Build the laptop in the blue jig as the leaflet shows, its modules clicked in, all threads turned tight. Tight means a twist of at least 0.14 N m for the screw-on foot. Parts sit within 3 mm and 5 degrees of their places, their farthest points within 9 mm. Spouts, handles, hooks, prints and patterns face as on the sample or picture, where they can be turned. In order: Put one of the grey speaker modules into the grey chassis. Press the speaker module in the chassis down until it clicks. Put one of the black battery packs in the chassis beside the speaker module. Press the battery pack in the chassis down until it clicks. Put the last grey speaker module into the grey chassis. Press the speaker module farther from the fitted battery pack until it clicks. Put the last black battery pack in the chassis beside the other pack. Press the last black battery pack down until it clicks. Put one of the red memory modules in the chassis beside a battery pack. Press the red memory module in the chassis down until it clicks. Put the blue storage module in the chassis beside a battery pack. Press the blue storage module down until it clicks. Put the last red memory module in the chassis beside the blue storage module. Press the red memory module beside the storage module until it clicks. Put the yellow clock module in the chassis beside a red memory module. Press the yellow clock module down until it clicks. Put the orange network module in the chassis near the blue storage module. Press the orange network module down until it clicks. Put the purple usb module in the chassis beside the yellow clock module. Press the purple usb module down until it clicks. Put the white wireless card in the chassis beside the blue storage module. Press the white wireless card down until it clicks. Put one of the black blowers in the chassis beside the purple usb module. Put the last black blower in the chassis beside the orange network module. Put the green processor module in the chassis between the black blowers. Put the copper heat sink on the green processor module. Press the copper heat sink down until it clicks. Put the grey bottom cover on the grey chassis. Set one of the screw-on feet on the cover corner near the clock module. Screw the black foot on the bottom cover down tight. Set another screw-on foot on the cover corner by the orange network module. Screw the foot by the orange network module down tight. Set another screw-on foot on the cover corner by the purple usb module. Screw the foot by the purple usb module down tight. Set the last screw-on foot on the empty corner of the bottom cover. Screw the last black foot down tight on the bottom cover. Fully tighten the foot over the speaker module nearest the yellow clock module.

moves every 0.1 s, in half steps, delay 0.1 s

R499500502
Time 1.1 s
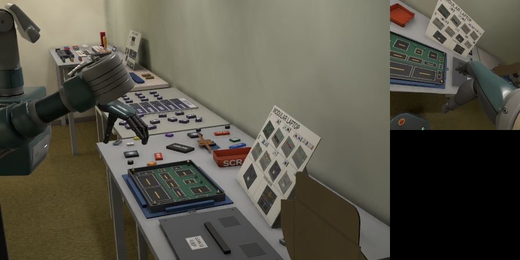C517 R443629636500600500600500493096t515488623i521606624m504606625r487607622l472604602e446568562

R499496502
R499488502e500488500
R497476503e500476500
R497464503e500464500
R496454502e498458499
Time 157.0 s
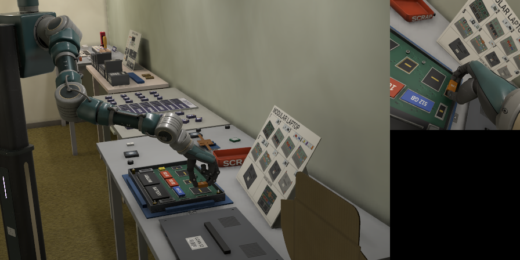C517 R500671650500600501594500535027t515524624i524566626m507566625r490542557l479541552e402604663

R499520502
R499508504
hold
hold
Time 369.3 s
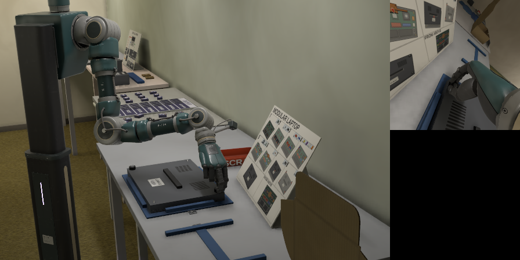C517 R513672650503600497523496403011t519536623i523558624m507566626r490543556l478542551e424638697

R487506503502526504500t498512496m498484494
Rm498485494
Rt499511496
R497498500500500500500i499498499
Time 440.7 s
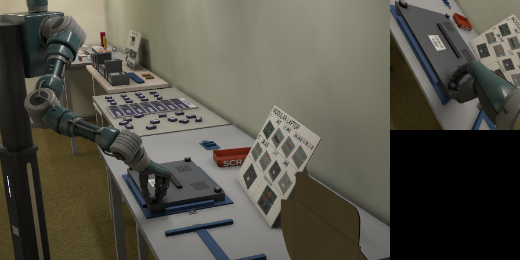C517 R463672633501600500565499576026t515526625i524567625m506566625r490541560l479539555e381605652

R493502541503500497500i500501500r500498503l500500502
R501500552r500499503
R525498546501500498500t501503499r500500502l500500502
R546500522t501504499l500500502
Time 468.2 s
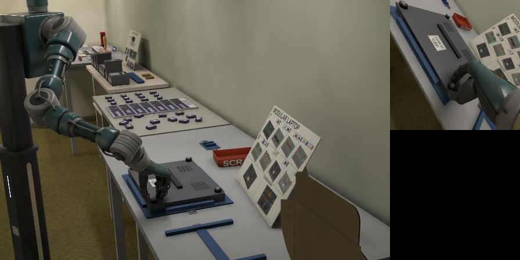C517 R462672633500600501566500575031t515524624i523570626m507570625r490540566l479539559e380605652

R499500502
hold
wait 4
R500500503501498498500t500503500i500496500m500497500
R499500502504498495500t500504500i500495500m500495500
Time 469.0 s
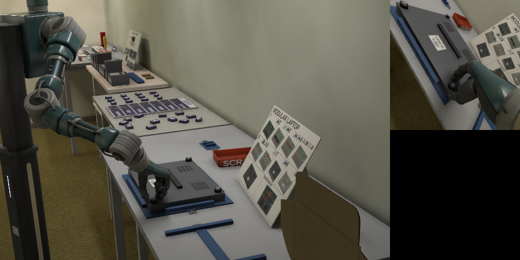C517 R462672633500600501566500575031t515524624i523570626m507570625r490540566l479539559e380605652

Ri500495500m500495500
R497500503t500504500i500495500m500495500
Rt500503500m500496500
Rt500503500
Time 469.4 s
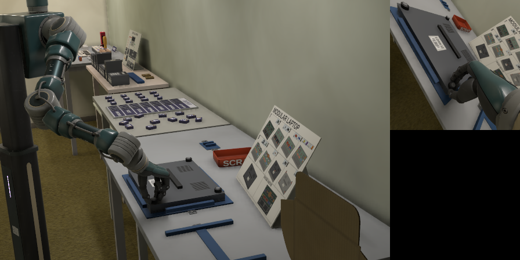C517 R462673633502600502565497576020t515529624i523564626m507564625r490540566l479539559e380606652

R500500503t500504499i500496499m500497499
Rt502517495i499491497m499492497r500500498l500501498
Rt503527490i498486495m499487494r500500497l501500497
Rt502524491i498488496m499489495l501501497
Rt502523492i498487496m500488495r500500497l501501497
R500498503500512500500t501520493i498489496m500490496r500500497
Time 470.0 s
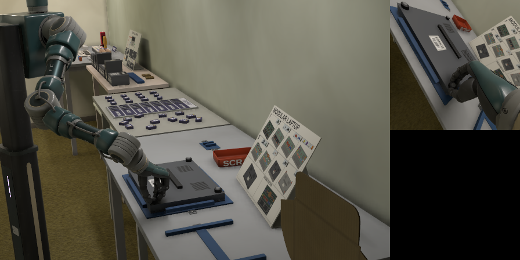C517 R462673633502600502565497576015t515532624i524561625m506562625r490540563l479540557e380606652

R500498503500532500500t501518494m500491496l500500498
R497498503500548500500t501515495i498491497m500493497r500500497l500500498
R499498502499556502500t502513496i499493498m500494498l500500498
R502498501499556502500t504511497i499494498m500494498r500501497l500501498
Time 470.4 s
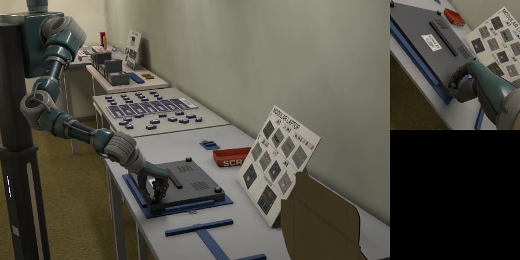C517 R462673633502600502581497559015t512531624i524561625m507563625r490540560l479540554e373608655

R502500501498556499500t506510498i499495499l500501498
R500500503498548499500t507509498r499501498
R499498502498534499500t507508498i498496499r499501498
R499498502500524500500t508507498m499495498l500501499
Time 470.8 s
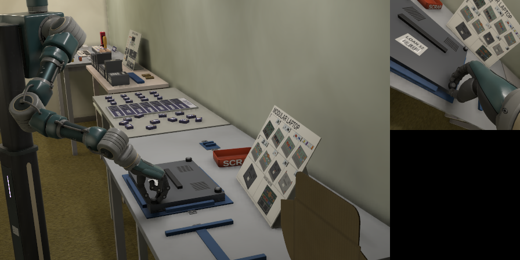C517 R462673633503600501596497527016t511531624i525560625m507563626r490541557l478541552e365609658

R500500500500520500500t507505499i498497499m499496498r500502499
R499500502500518500500r500501501l500500501
R499498502500518500500t505508498i499495498m500495498
R499500502499526502500t504512497i499493498m500494498r500500501
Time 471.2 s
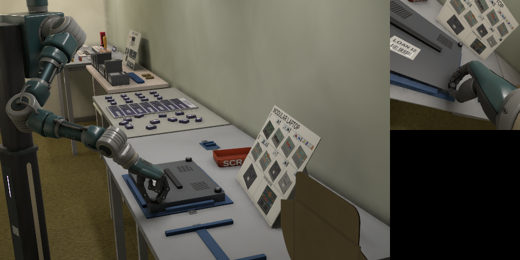C517 R462673633503600501599497514017t515530624i524562626m506563625r490543557l478542552e363610660

R500500503499540502500t504513496m500493497r500500499l500500499
R499500502499552502500t504514496i498492498m499492497
R499500502500556500500r500501499e492540542
R499500502499548502500t504513497i498494498r500501499
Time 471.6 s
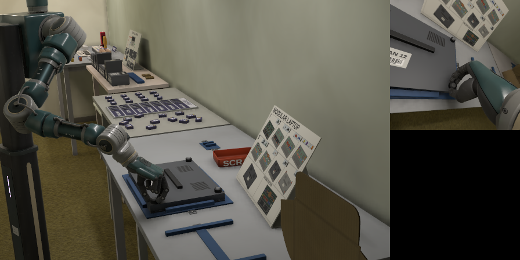C517 R463673633503600500599498486015t515531624i524560625m506563625r490542556l478542551e360614665

R499500502499536502500t505512497
R497502500499524502500t507511497i498495498m500493497
R497502500500520500500t508509498i498496499m500494498
R497502500499520502500t506508498i499497499m500495498
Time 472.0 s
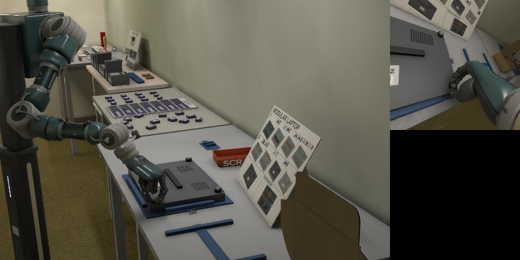C517 R463673633503600500593497464015t515531624i524559625m506563625r490543556l478542551e360619670

R496502499499520502500i499498499m500494498
R496502499499518502500t501507498
R496502499499518502500
R494502501499518502500t500508498i499497499m500493497
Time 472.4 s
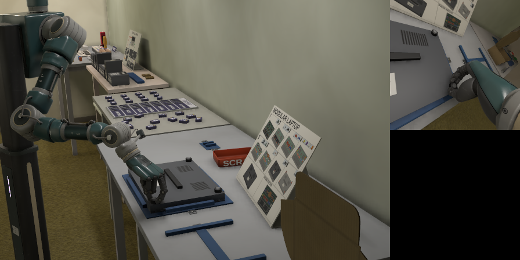C517 R463673633503600499588497452015t518531624i524560625m506563625r490543556l478542551e362623674

R494502501500518503500t500510497i499495499m500492497
R494502501500520503500t501511497
R494502501499520502500
R496502502500526500500
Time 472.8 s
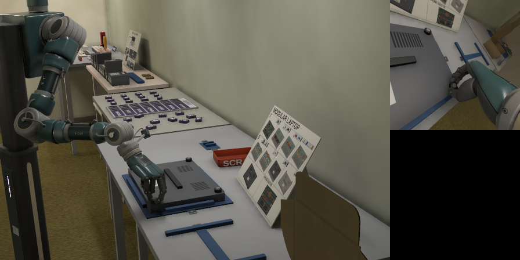C517 R463672633502600499581497441015t516531624i524560625m507564626r490543556l478542551e363627679

R495504503500540503500t502509497i499496498m499493497
R495504503500544503500t502508498i499497499
R493504502500534503500t502507498i499498499
R492504501500524503500t502508498i499498499m500489496
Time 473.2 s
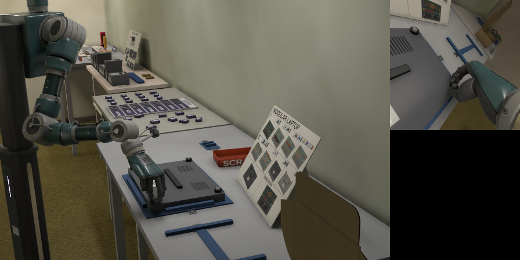C517 R464672634503600498564497423014t516533624i524559625m506565626r490543556l478542551e369632686

R492504501500520503500t502511497i499496499m500487496
R492504501500518503500t502512497m499487495
R492504501500518503500
R492504501500526503500t501510497i499497499m499489496
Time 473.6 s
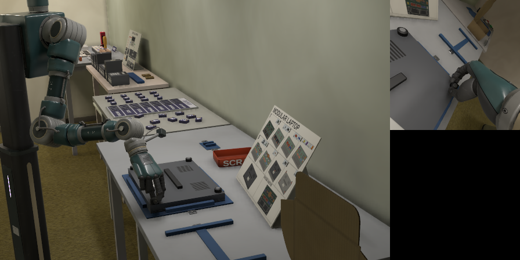C517 R464672633502600498554497416013t516534624i524558625m507565626r490543556l478542551e372635689

R490504502500540503500t501507498i499499500m499490497
R490506502500544503500t501505499i499500500m500491497
R490506502502536504500t502503499i499501500m499491497
R490506502502526504500t502501499i500501500m499492497r500500501
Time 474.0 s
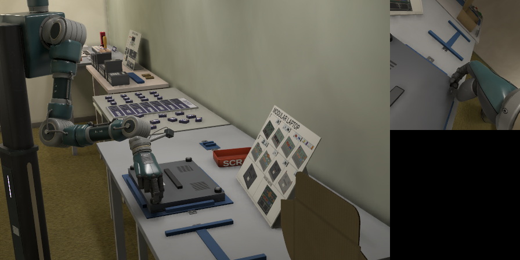C517 R464672633502600496531496405014t516534624i523558625m507566626r490543556l478542551e380638695

R489506504503520503500t501500499i500502500r500499502l501500501
R489506504503520503500l501499502
R489506504502520504500t500504499i499499499m499487495
R491506505502526504500t500511497i499493498m499484494
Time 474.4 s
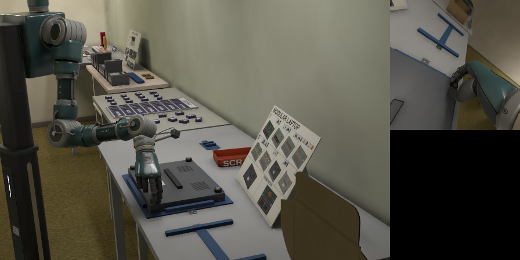C517 R464672633502600497517497402016t517533623i524561625m507566626r490542558l478541552e384639697

R492506507500540503500t500519494i498488496m499482492
R492506507502550501500t500519493m499481492r500501499l500501499
R499498502500494500500t501518494i498491497m499483493r500501498
R496498502m498484494
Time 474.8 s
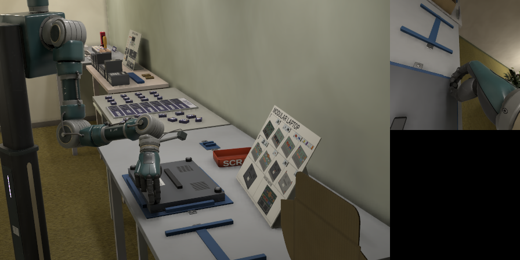C517 R464672632501600496492496400012t515534623i524558624m508566626r490543558l478541552e390640700

Ri498494498m498483493l500500499
Rm498483492
hold
Rt499515495i499495498m500486494
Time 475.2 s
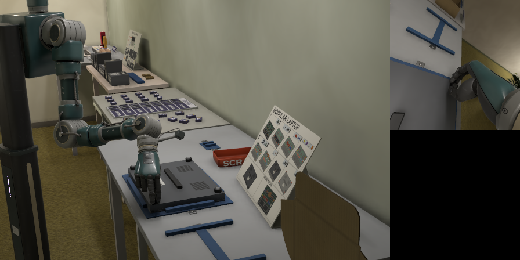C517 R464672633502600496506496400012t517534623i523558625m506564626r490543556l478541551e387640699

R495500503502514501500t499509497i499498499m500489495l500501500
R496500505502528501500t498506498i500499500m500490496
R497500503500538503500t498505499i499499500m500491497
R496500505500540503500t499504499
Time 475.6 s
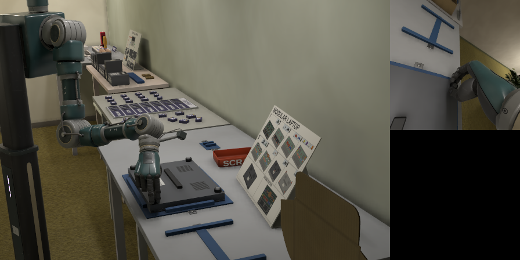C517 R464672632501600496494496400014t515533624i524559625m506565626r490543556l478542551e393640701

R496500505500542503500i499500500m500491497e550496505
R498500506502540501500t501504499i500501500m499491497
R497500507502528501500t502502499m499492497l501499501
Rr500499501
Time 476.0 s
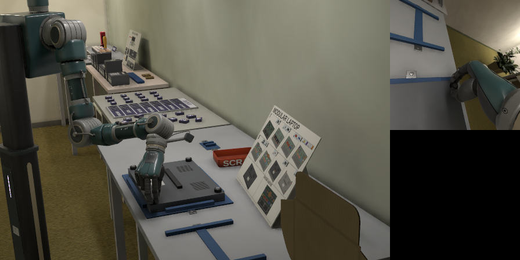C517 R464672632500600496467496406015t513533624i523559625m507566627r490543556l478542551e401639703

Rr500499502l501499502
R498502506t502505499i499497499m498488495
Rt502509498i499495498m498486494
R498500506t501505499i499497499m499492497r500500499l500500499
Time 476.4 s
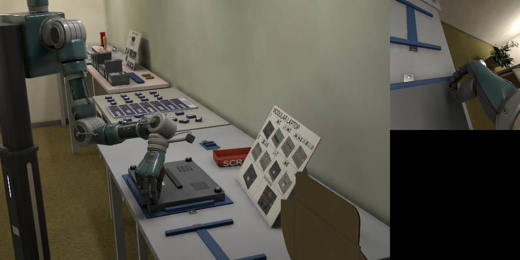C517 R464672632500600496465496407015t515533624i524560625m506565626r490542558l478541553e401639703

Rt500500499i500501500m501500500r500500499l500500499
R498496506t500498500i500502501m501502501
Rt500498500i500502500m501502500
R499494504t500497501i500502500m500502500
R499494504t500496500i500502499m500502499
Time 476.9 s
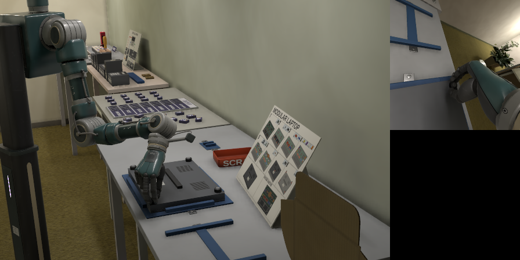C517 R464671632500600496465496407021t515531624i524564626m508569627r490542557l478541552e402639703

Rt500495501i500507500m499503499r500500502l500500502
Ri499507500m499501499l500499503
Rt500497500i499505500m499500499r500498506
Rt500498500i500501500m500498499l501498503
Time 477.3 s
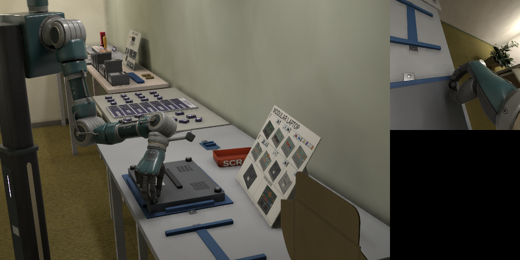C517 R464671633500600496465496406030t515526624i523571626m507571626r490542560l478540554e402639703

Ri500499500r499500504l501499503
Rm500499500r500500502l501499503
Ri500499500r500500502
R498498499l500500502
R497498497r500500502
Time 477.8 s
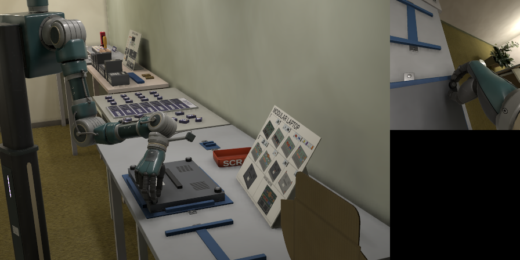C517 R464671633499600496465497406030t514524624i524570625m507570625r490540565l479539558e402639703

hold
hold
hold
R494502501t501501500i500499500m500499500
R491504498502500501500t501509498i500495499m500495499r500500498l500500499
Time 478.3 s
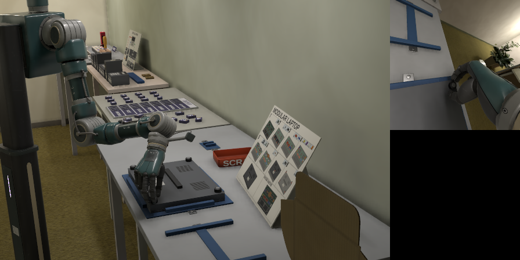C517 R464671632499600496465497406030t514525624i524569625m507570625r490541566l478539559e401639702

R493504499t500504500i500495500m500495500r500499500l500500501
R497504500t500503500i500495500m500495500
Rt500496501i500496500m500496500r500500501
R499502502t501507499i499496499m500496499r500501500l501500500
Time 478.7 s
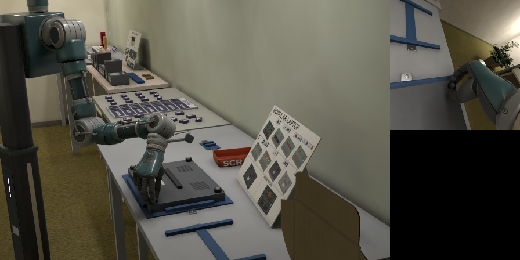C517 R463672632499600497465497406020t515529624i524564625m507564625r490540566l478539560e401639702

Rt502524492i498489496m499489495r500500498l501500498
Rt505538482i497482492m499483491r500500497l501500497
Rt505538481i497481492m499482491
Rt504536483r500500497l501500497
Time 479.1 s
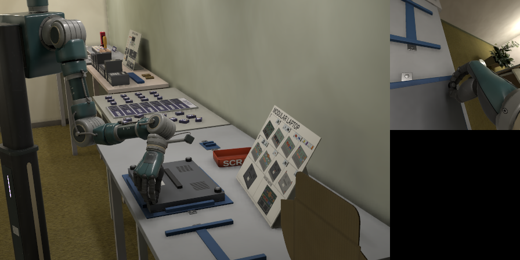C517 R463672632499600497465497406015t516532623i523562624m507562624r490540564l479539557e401639702

Rt503533484i498482493r500500497
Rt503531486i498483494m498484493l501500497
Rt502528488i498485495m498486494r500500497
R499500502500510500500t501523491i498488496m498489495l500500498
